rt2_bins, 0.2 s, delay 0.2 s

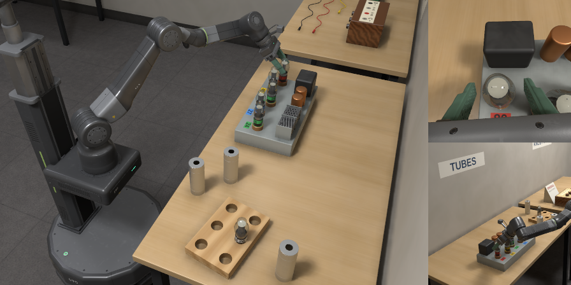R 623 571 146, 66 5 -75, 8 -100 0, 68. Base. Camera 939 -892 1029, -30 69 -66, 92 39 -1

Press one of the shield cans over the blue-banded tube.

0 123 127 144 129 129 128 98 128 128 128
